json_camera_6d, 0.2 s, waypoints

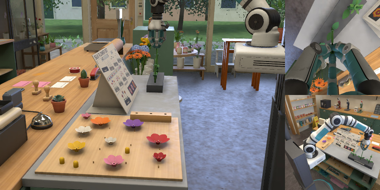R 84 -292 1835, -1 96 28, -93 -11 34, 9, tips 0 -12 147, 12 -4 148, 7 10 147, -7 10 147, -12 -4 147. Base. Camera 484, 1 -96 -29
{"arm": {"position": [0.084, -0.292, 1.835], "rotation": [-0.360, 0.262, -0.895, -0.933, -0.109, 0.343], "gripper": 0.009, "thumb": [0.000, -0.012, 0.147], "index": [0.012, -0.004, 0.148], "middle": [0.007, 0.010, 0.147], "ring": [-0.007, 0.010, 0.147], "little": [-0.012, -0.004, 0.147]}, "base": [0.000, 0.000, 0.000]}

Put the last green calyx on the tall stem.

{"arm": {"position": [0.084, -0.279, 1.839], "rotation": [-0.372, 0.261, -0.891, -0.928, -0.114, 0.354], "gripper": 0.000, "thumb": [0.000, -0.005, 0.143], "index": [0.003, -0.003, 0.144], "middle": [0.002, 0.003, 0.143], "ring": [-0.002, 0.003, 0.142], "little": [-0.003, -0.001, 0.142]}, "base": [0.000, 0.000, 0.000]}
